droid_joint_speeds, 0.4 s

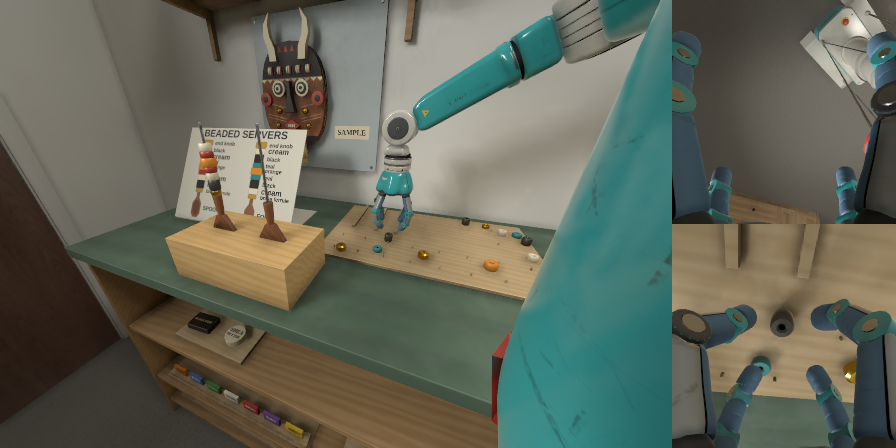R joints 50 93 -77 98 -86 59 33, 369 -542 865, -1 0 -100, -95 30 1, 54, tips 0 -33 123, 33 0 123, 0 34 124, -33 0 123. L joints 112 49 -67 78 -65 111 -30, 454 161 1274, 0 0 -100, 0 -100 0, 126, tips 0 73 123, 73 0 123, 0 -73 123, -73 0 123. Torso joints 477. Base. Head -49 26. Camera 137 -69 1102, 59 -68 -44, -75 -66 0

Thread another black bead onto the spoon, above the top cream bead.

[-0.02, -0.03, -0.01, -0.03, -0.02, -0.02, -0.06, 0.63, 0.000, 0.016, 0.000, -0.016, 0.000, 0.001, 0.000, -0.015, 0.000, 0.015, 0.000, 0.000, 0.00, 0.00, 0.00, 0.00, 0.00, 0.00, 0.00, 0.00, 0.000, 0.000, 0.000, 0.000, 0.000, 0.000, 0.000, 0.000, 0.000, 0.000, 0.000, 0.000, 0.000, 0.000, 0.000, 0.000, 0.00, 0.00]
